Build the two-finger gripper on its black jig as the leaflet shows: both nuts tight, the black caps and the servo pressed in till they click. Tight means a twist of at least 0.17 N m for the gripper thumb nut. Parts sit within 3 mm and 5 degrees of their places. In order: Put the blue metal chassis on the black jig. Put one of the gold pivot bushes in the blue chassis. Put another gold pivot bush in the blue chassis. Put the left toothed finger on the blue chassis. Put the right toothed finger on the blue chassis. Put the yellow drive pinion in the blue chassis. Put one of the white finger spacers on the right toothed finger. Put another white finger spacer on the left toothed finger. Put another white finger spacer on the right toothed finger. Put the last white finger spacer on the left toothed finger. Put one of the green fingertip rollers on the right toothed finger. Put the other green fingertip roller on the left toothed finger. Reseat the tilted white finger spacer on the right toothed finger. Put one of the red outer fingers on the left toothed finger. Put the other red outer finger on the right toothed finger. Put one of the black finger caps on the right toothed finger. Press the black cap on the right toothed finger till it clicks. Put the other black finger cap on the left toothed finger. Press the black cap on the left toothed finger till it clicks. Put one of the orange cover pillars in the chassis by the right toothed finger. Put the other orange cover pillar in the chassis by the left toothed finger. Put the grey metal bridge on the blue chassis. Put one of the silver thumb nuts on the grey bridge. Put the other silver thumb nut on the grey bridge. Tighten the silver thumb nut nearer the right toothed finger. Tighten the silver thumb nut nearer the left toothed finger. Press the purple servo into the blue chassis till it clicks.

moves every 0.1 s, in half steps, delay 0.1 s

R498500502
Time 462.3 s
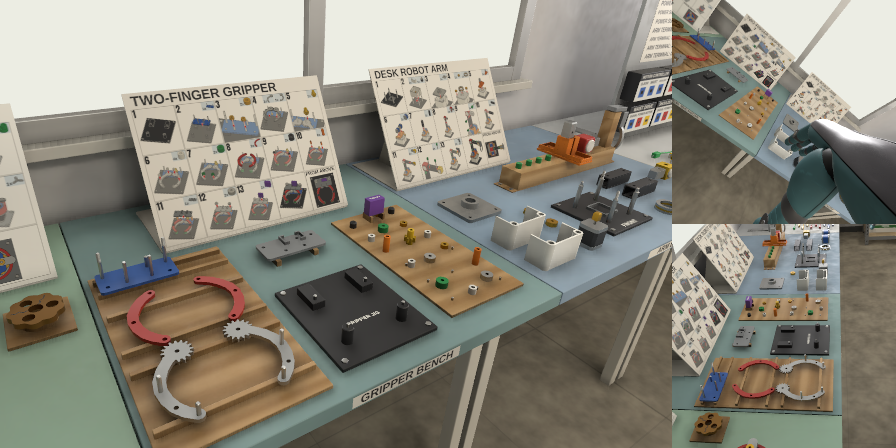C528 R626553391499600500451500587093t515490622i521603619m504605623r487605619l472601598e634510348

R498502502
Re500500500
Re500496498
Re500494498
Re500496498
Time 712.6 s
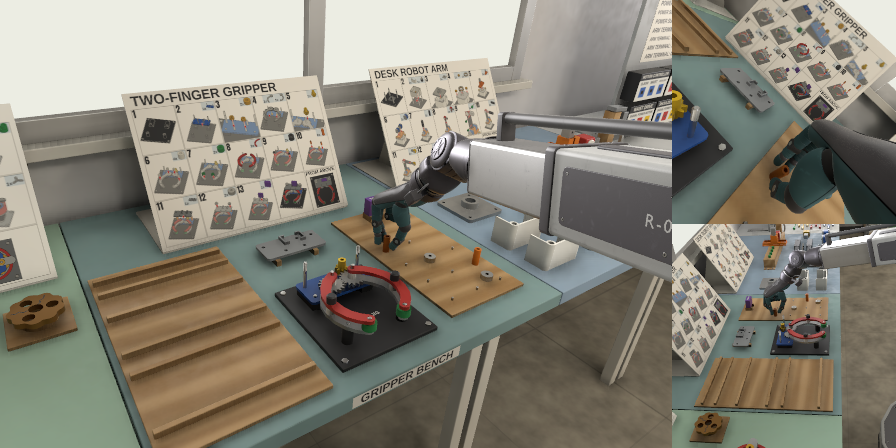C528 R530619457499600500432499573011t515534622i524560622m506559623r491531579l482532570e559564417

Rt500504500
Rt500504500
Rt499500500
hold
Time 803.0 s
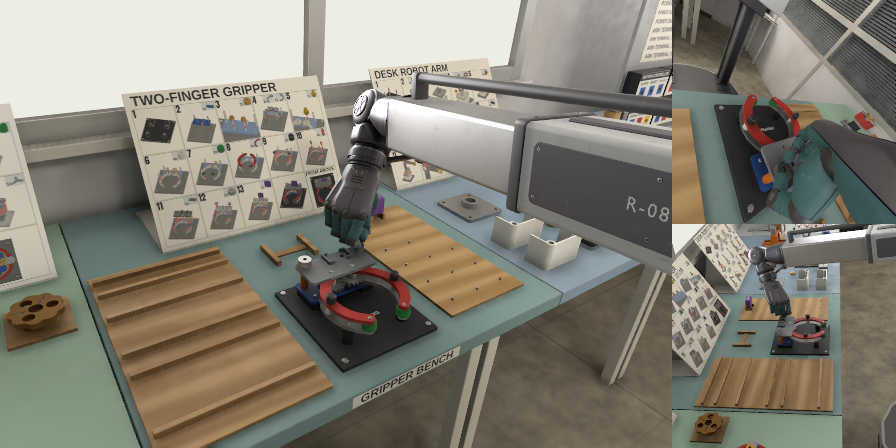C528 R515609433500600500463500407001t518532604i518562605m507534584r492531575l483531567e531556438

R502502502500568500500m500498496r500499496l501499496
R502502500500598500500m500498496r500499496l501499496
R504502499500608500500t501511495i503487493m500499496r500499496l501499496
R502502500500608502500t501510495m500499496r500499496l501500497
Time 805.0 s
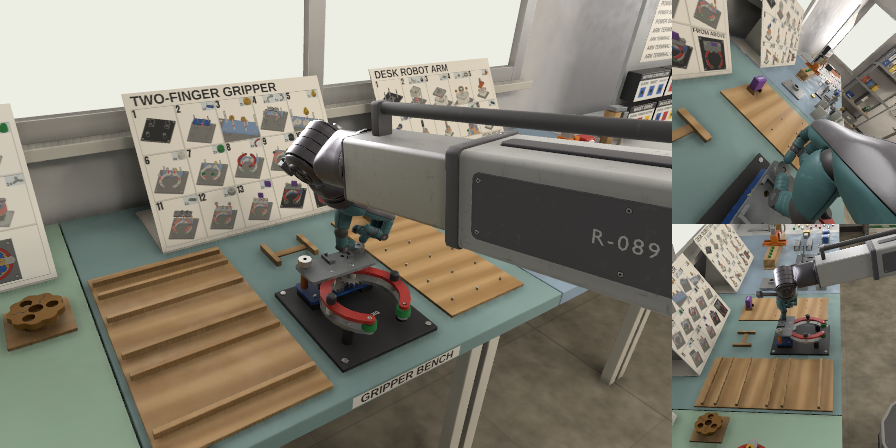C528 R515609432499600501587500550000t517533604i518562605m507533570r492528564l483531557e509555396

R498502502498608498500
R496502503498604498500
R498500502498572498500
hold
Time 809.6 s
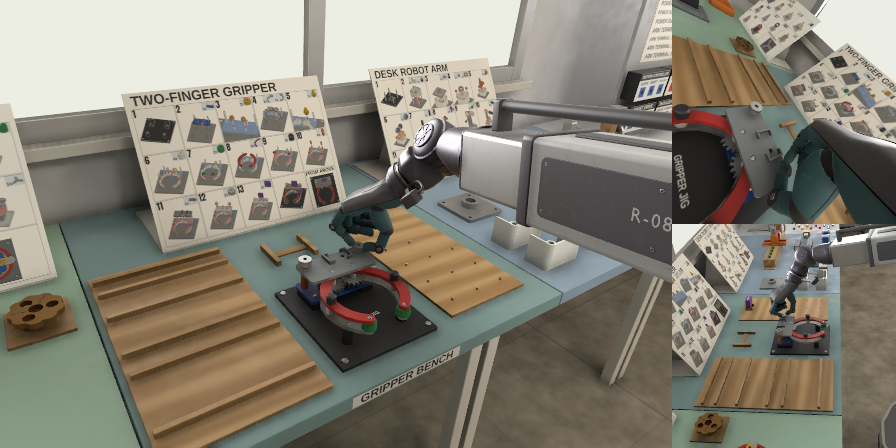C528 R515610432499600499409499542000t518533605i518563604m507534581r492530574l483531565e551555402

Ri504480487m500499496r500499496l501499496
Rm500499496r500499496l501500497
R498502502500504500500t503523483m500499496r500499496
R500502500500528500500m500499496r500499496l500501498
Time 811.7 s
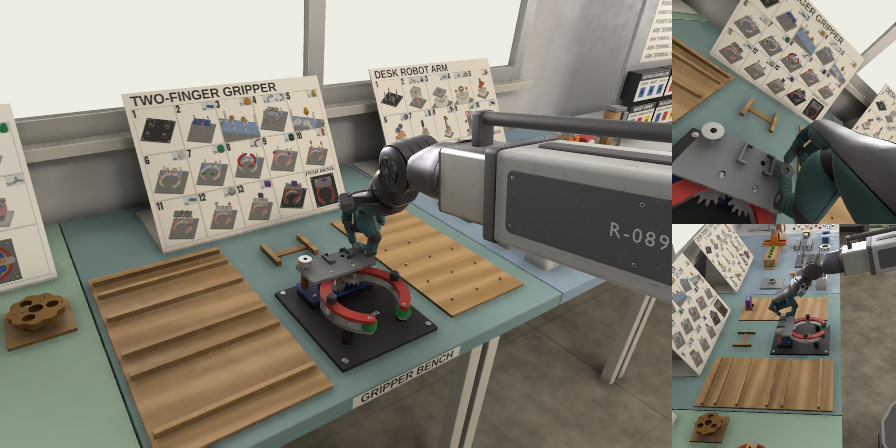C528 R515610432499600501464499593000t512534605i518563604m507533570r492529564l483531556e541555386

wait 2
Rt512524481i504482489
R502500502t507513493i502491496r500500499
R504502503498504500500t499500500i500500499r500500499
Rt498499500i499500500r499500500
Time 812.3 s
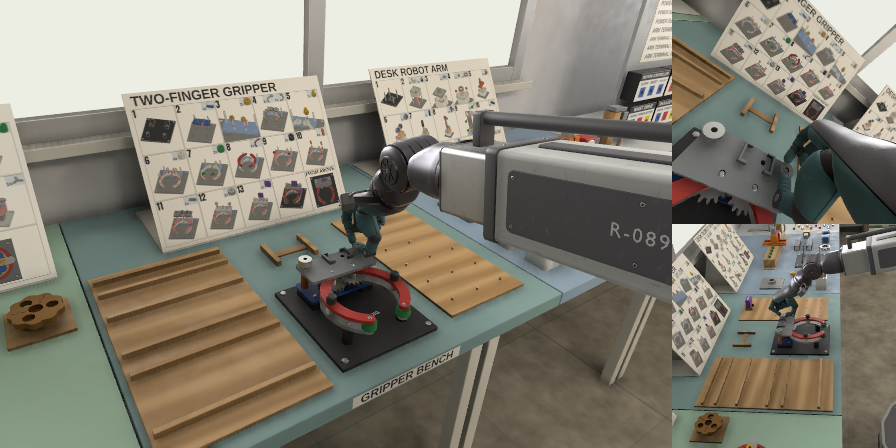C528 R515610432498600501464499593000t514534605i519563605m507533570r492529564l483531556e541555386

R503502504500504498500t498499500i499501500r499500500
R502502502500502498500t499498500i500502500r500500499
Rr500500499
Rt500493501i499506501m500500502r500500501l500500502
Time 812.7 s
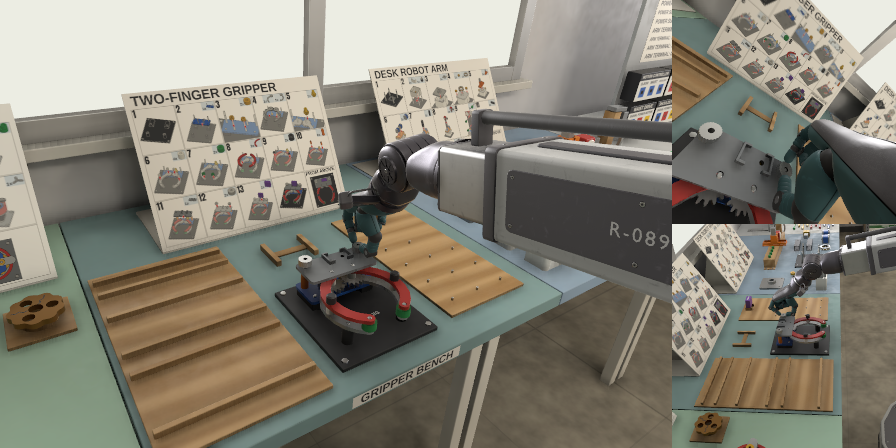C528 R515610432499600500466499594001t512532605i518565604m507533570r492528565l483531556e540555386

Rt502493501i498509501m500501508r500500505l500500506
Rt504495501i499507501m500501511r499502509l499500509
R500500502t504498498i500501500m500502511l500500505
R500498502i500498500m500503508r500501504l500501507
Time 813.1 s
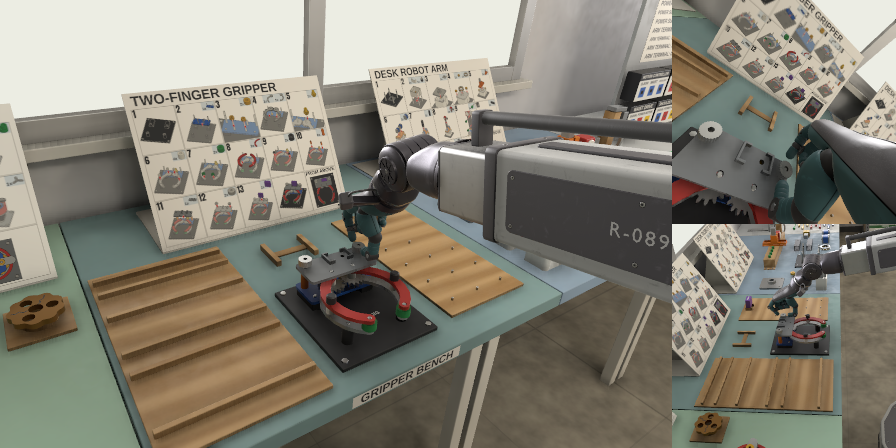C528 R515610432499600500466500594013t515525606i517573605m507533579r492529572l482531563e540555386

R500496502t501500499m500502505r500501503l500501506
R500490502t501500500r500501503l500501506
R500482502m500501502r500501502l500501502
R500474502r500500501l500501502
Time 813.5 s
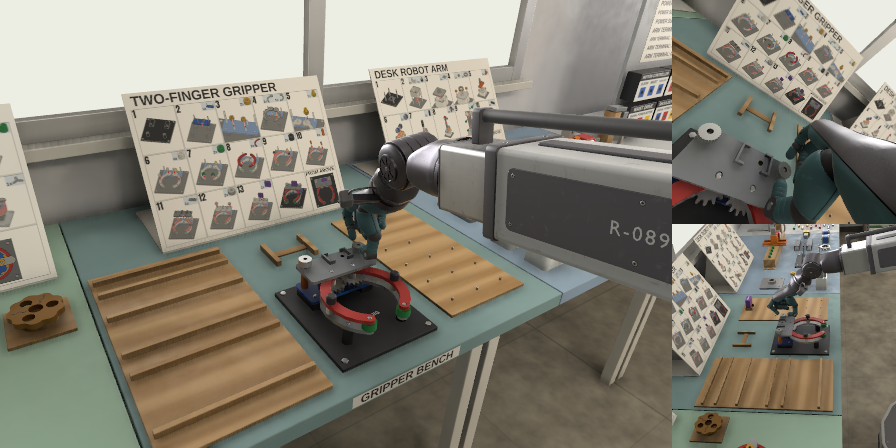C528 R515608432499600500466500594013t517525604i517571605m507536585r491531577l482532569e540553386

R500468502
R500476500
R500490500l500500501
R500498502
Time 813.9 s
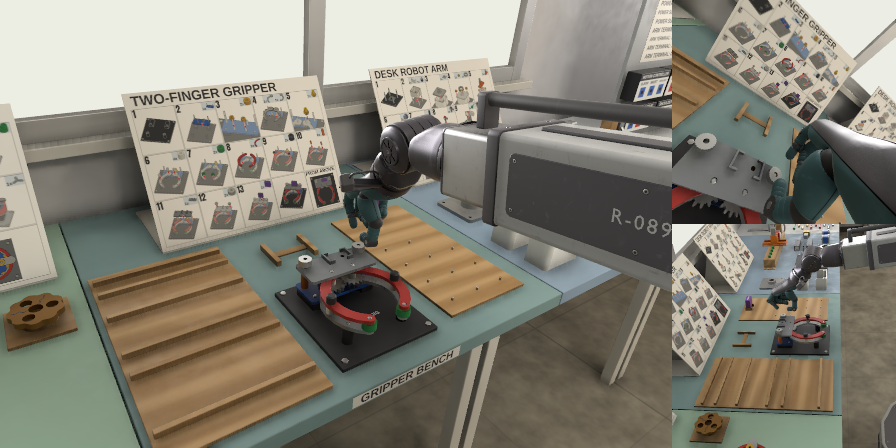C528 R515603432499600500466500594013t517525604i517571605m507536586r492531578l482532570e540549386

hold
hold
hold
R500486502500496500500
R500474502500488500500
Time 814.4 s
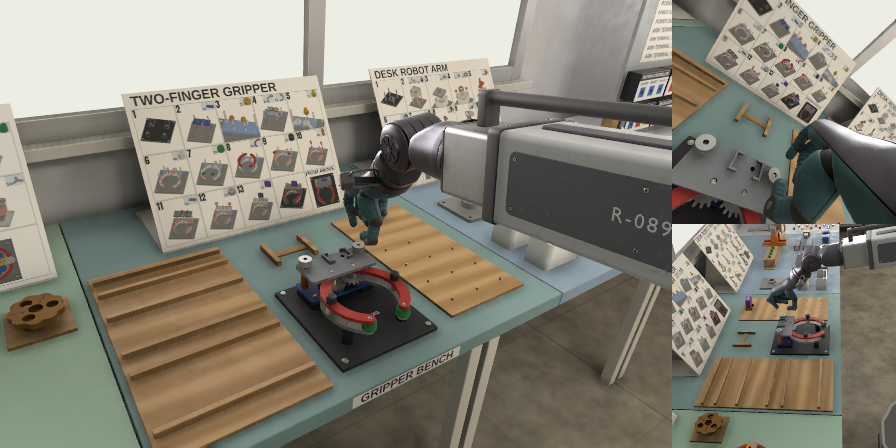C528 R515601432499600500465499593013t517525604i517571605m507536586r492531578l482532570e541548386

R498476498500474500500
R493482495500460500500
R487486494498452500500
R483490492498448500500
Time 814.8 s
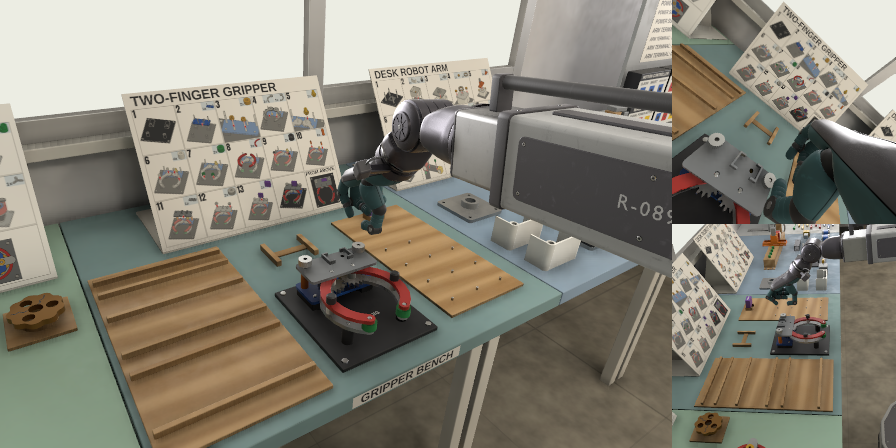C528 R513597430500600500440500580013t517525604i517571605m507536586r492531578l482532570e544544389

R481496490500446502500
R481498490500446502500
R481500490498446500500
R481500490498446500500
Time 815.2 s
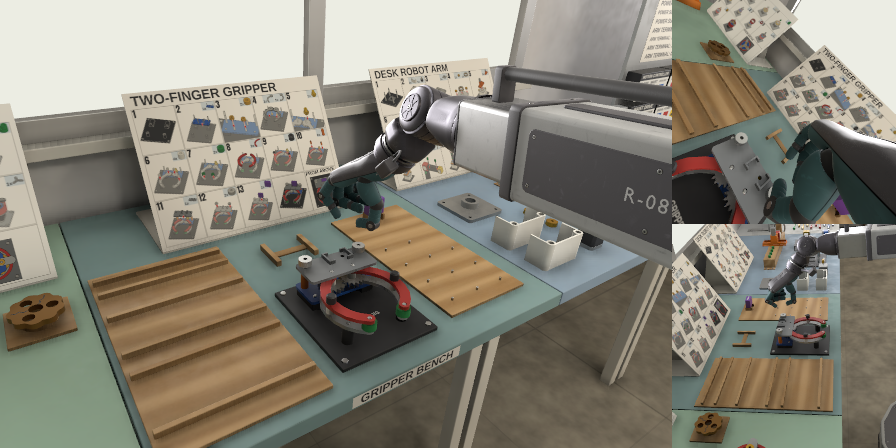C528 R509596428500600500413500549013t517525604i517571605m507536586r492531578l482532570e545544395

R480502488498446502500
R480502488498446502500
R481504490498446500500
R481504490498446500500
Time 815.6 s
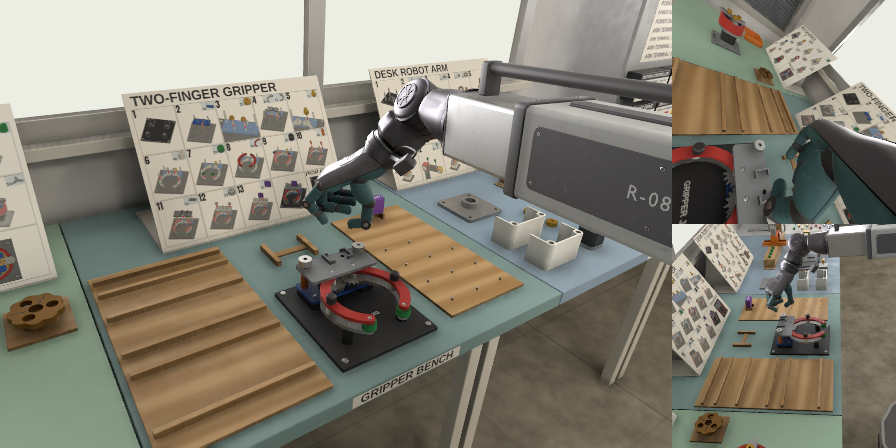C528 R505596425499600500401499510013t517525604i517571605m507536586r492531578l482532570e543544404

R481504490498446500500
R481506490498446500500
R481506490498446500500
R481508490498446498500
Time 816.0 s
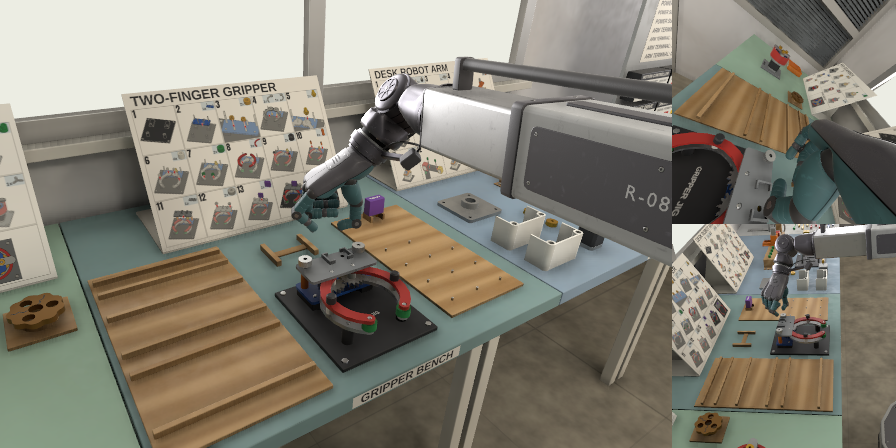C528 R500597423499600500405499469013t517525604i517571605m507536586r492531578l482532570e537545413

R481508490500446498500
R483510490500446500500
R483512490498446500500
R483514492498446498500
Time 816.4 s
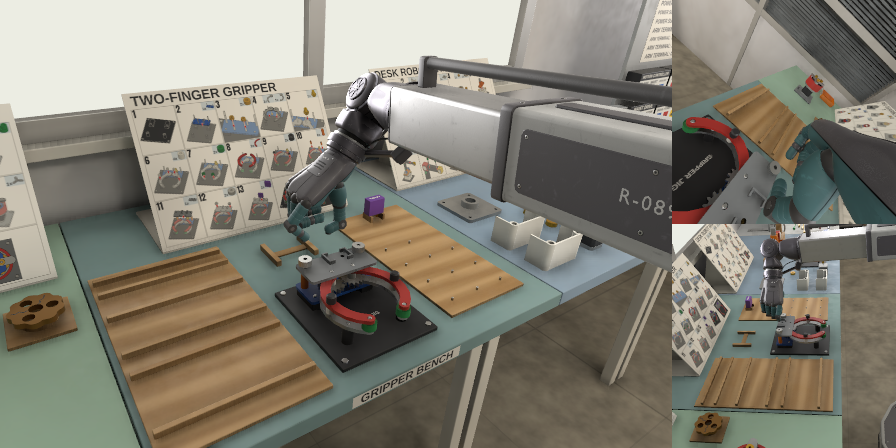C528 R496599420500600500426500433013t517525604i517571605m507536586r492531578l482532570e526547420

R485516494500446498500
R487516494500448500500
R492518497498452500500
R494518499498454498500
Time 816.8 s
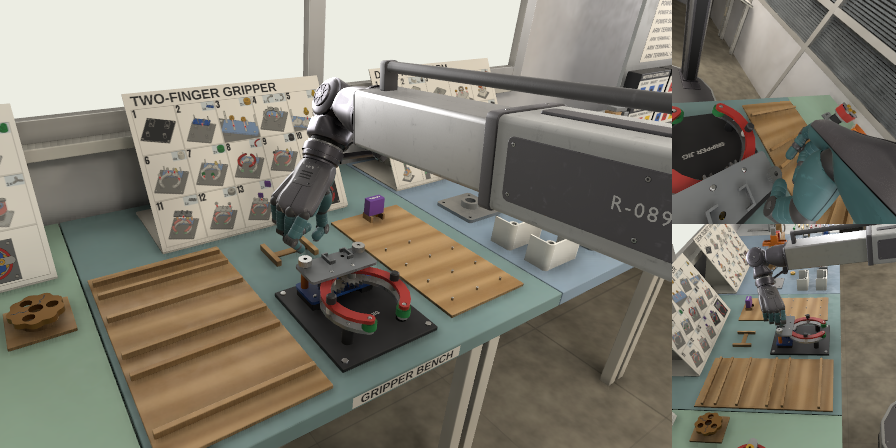C528 R493603419500600500458500409013t517525604i517571605m507536586r492531578l482532570e515551425

R498516500500462498500
R500512500500472500500
R500506500500484500500
hold
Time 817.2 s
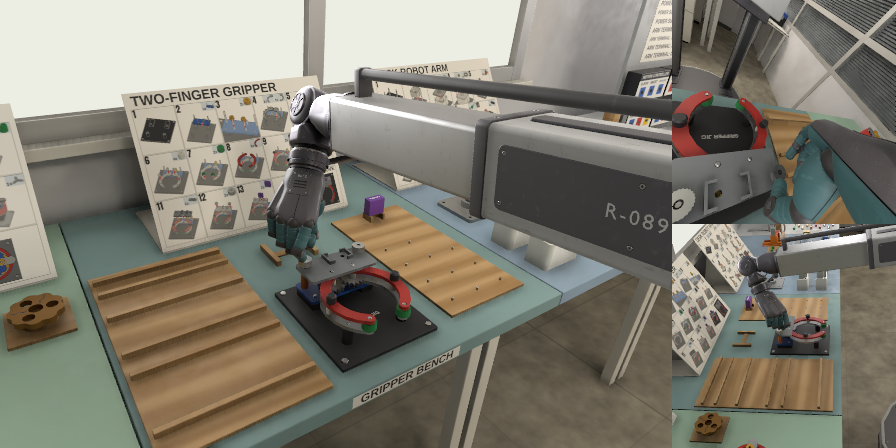C528 R493606419500600500480500402013t517525604i517571605m507536586r492531578l482532570e508553426

hold
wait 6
R502500502
hold
hold
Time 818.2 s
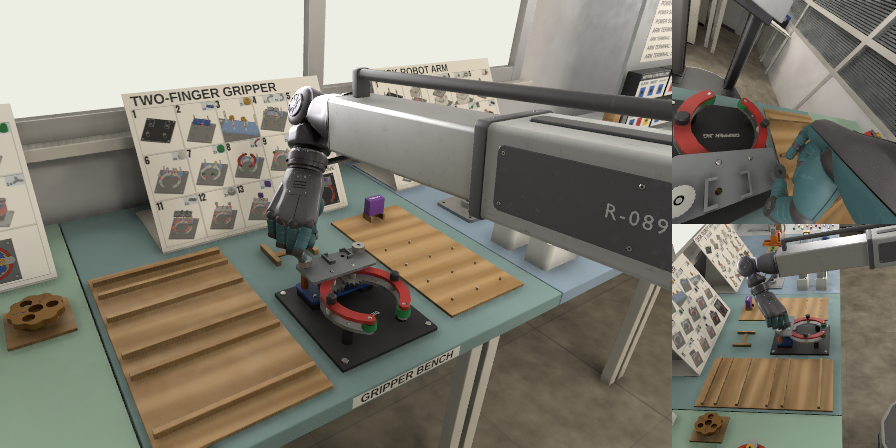C528 R493606419500600500480500402013t517525604i517571605m507536586r492531578l482532570e508553426

hold
R502504500
R502508500
R502510502
R500508502
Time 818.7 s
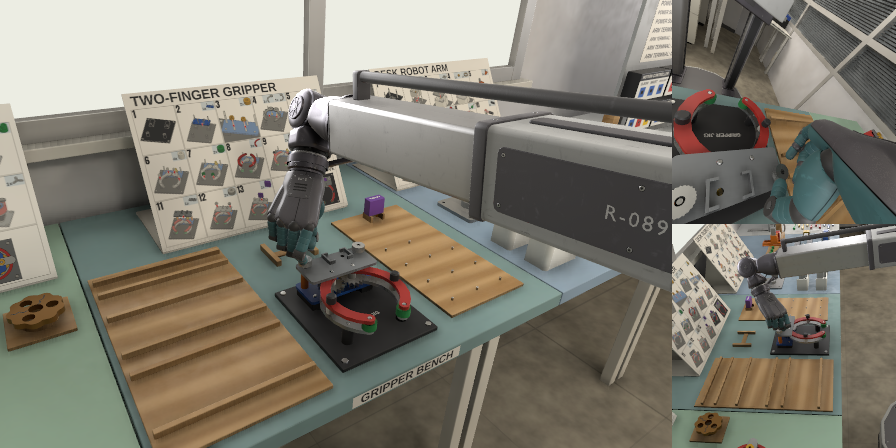C528 R493607419500600500480500402013t517525604i517571605m507536586r492531578l482532570e509554426

R500506502
R500506500
hold
hold
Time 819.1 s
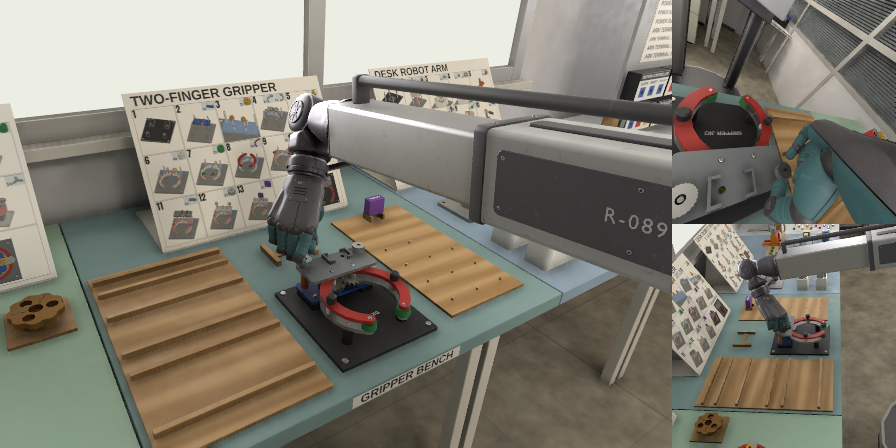C528 R493608418500600500480500402013t517525604i517571605m507536586r492531578l482532570e508555426

hold
Rt500503500i500497500
Rt500505500i500495500
Ri500495500
Ri501495499
Rt500502500i501495499
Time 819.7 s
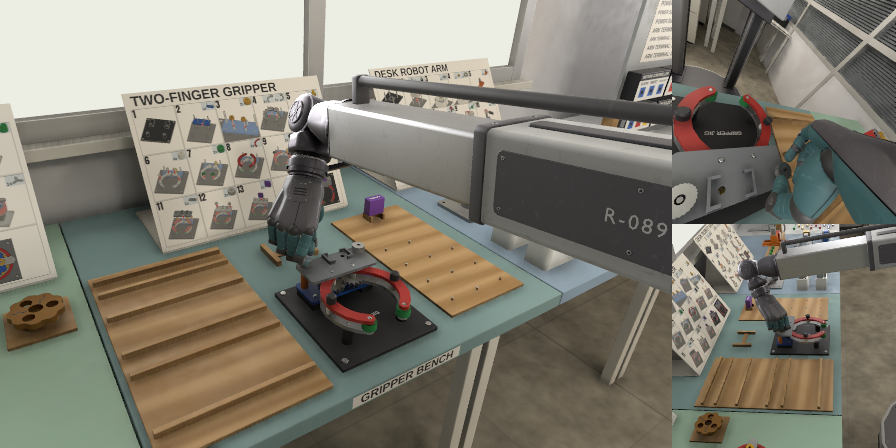C528 R493608418500600500480500402006t517530604i518565605m507536586r492531578l482532570e508555426

hold
Rt500502500
Rt500503500i500501500
Rt500500499i500498499
Rt501503498i501495498m500499498r500500497l501500498
R502502502500526500500m500498496r500499496l501499496
